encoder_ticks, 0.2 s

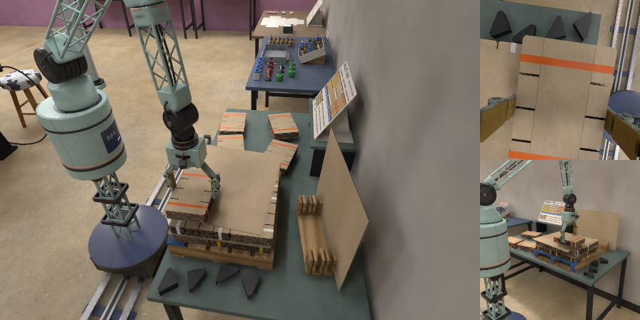R joints 24 48 123 -1 8 67, 607 -254 253, 0 0 -100, -100 1 0, 150. Torso joints 344. Base. Camera 939 -1007 1055, -15 76 -63, 99 17 -3
2318,2599,3448,2040,2144,2816,150,344,0,0,2048

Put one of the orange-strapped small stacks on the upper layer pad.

2314,2596,3455,2038,2140,2826,141,344,0,0,2048
